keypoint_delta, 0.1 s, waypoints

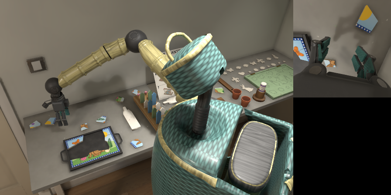R -479 992 1033, 1 100 -1, -14 1 99, 76. Base. Camera 1057, 0 63 78, 100 1 0

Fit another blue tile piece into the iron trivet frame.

R470501512495501500502500501 B501500500
